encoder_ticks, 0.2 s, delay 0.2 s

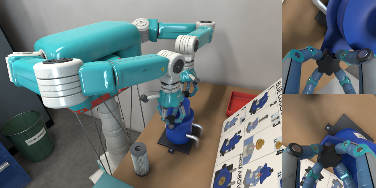R joints 99 22 -84 85 99 -80 -18, 427 19 182, 0 0 -100, -16 99 0, 32, tips 0 -22 122, 22 0 122, 0 24 122, -22 0 122. L joints 70 55 -60 122 -93 96 3, 375 188 179, -1 0 -100, 22 -97 0, 32, tips 0 23 121, 23 0 122, 0 -23 121, -21 0 121. Torso joints 427. Base. Camera 712 -343 596, -64 54 -54, 69 71 -12
3170,2295,1088,3018,3173,1139,1848,32,0,-22,122,22,0,122,0,24,122,-22,0,122,2842,2674,1366,3436,991,3136,2077,32,0,23,121,23,0,122,0,-23,121,-21,0,121,427,0,0,2048

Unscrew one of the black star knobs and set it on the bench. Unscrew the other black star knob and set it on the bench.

3160,2293,1108,3017,3161,1123,1214,18,0,-1,111,-5,0,106,0,-5,105,5,0,106,2836,2672,1383,3438,988,3148,2710,17,0,6,113,-2,1,108,1,4,106,1,1,109,426,0,0,2048
